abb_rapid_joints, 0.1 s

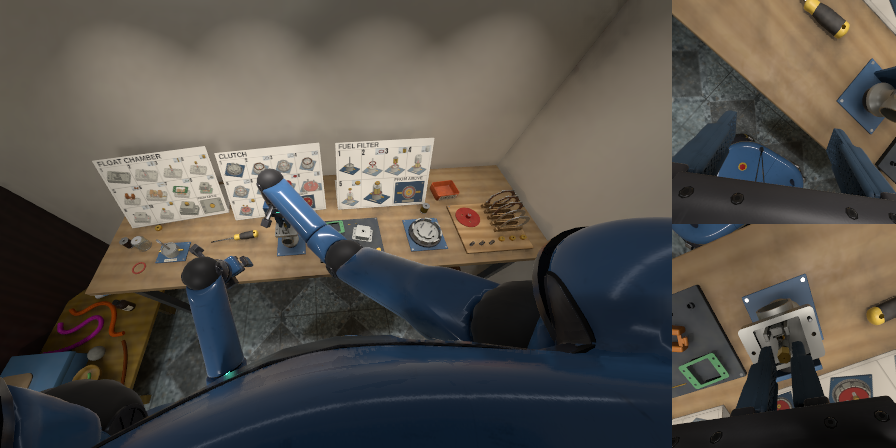R joints -30 40 60 0 -100 46, 584 78 159, 0 0 -100, 28 96 0, 19. L joints 6 -12 132 0 -99 -160, 418 250 174, 37 4 -93, 40 -91 13, 94. Torso joints 791. Base. Camera 98 -14 864, 53 -11 -84, -21 -98 0
T_ROB_R: MoveAbsJ [-30.3,40.4,59.7,0.0,-99.9,46.3], vmax, fine, tool0;
T_ROB_R: g_MoveTo 18.8;
T_ROB_L: MoveAbsJ [5.8,-11.5,132.0,0.0,-98.5,-160.4], vmax, fine, tool0;
T_ROB_L: g_MoveTo 94.0;
Set_torso [791.3];
Set_base [0.0,0.0,0.0];

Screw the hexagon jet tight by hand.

T_ROB_R: MoveAbsJ [-30.3,40.6,59.4,-0.2,-99.9,19.8], vmax, fine, tool0;
Set_base [0.2,0.2,0.0];
